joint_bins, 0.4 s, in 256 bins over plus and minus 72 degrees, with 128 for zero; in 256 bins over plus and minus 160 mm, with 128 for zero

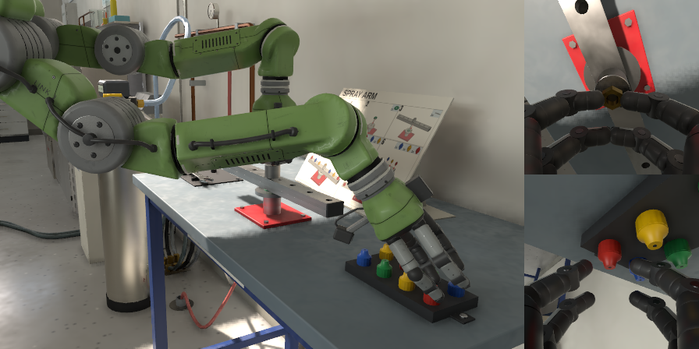R joints 32 1 39 59 151 71 86, 577 -547 54, 45 -45 -77, 71 71 0, 35, tips 18 -25 146, 18 25 146, -18 26 147, -18 -26 147. L joints -31 34 39 28 136 125 -35, 573 -97 121, 0 0 -100, 93 -37 0, 12, tips 18 14 130, 18 -14 130, -18 -7 130, -18 5 130. Torso joints 744. Base. Camera 86 -923 328, 47 85 -23, 88 -48 1

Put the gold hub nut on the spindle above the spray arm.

128 130 124 130 128 128 128 70 128 128 128 128 128 128 128 128 128 128 128 128 129 117 148 116 130 123 42 0 128 128 128 128 128 128 128 128 128 128 128 128 131 128 128 128
